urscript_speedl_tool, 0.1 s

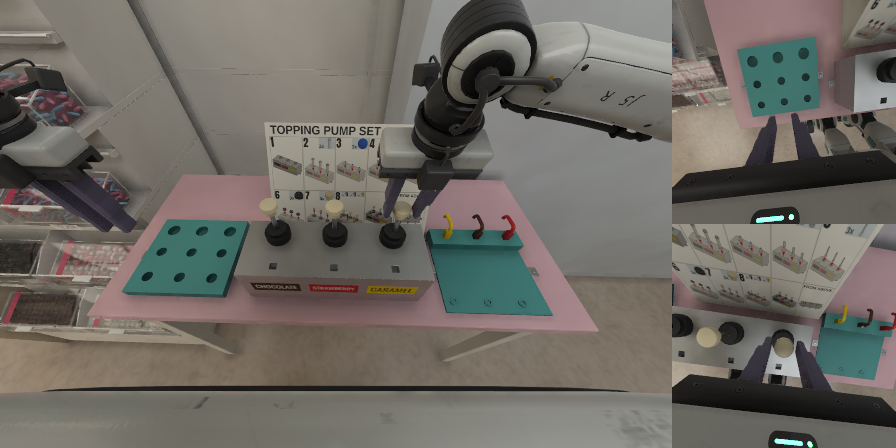R 124 313 280, 1 98 20, 100 0 -3, 43. L -384 306 240, 0 100 0, 100 0 -3, 28. Base. Head 0 52. Camera 513, 0 79 61, 100 0 0

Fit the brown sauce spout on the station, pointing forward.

speedl(in_tool([0.028, 0.006, -0.137, 0.00, 0.00, 0.00]), a=5) # right
rq_move(169) # right
speedl(in_tool([0.000, 0.000, 0.000, 0.00, 0.00, 0.00]), a=5) # left
rq_move(200) # left
set_base([0.000, 0.000, 0.00])
set_head([0.00, 0.00])
